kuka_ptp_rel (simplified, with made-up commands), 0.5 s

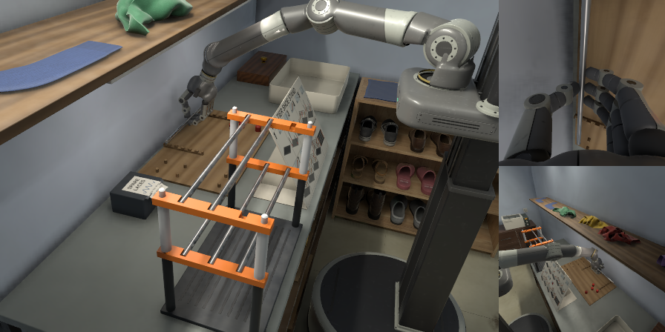R joints 23 84 38 48 140 -44 25, 885 -103 78, 38 -1 -93, -93 2 -38, 6, tips 0 -15 175, 30 14 177, 0 14 178, -30 15 177. Torso joints 913. Base. Camera 262 1267 820, 22 -81 -54, -95 -30 5

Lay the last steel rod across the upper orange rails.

PTP_REL {A1 0.54, A2 -15.31, A3 -7.99, A4 25.38, A5 -5.41, A6 15.85, A7 11.41}
GRIP(0.0)
SET_torso({t1 -0.9})
